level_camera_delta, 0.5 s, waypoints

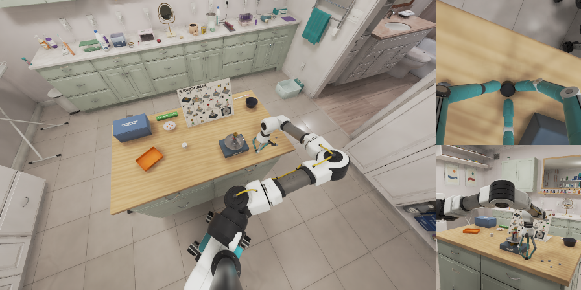R 290 936 533, 0 100 0, -98 0 -19, 24, tips 0 -20 199, 15 9 199, -16 9 199. Base. Head -59 58. Camera 1838, 0 85 52, 100 0 0

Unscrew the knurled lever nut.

R452353509499545501522t500490500i511505500m490506500 B500500500
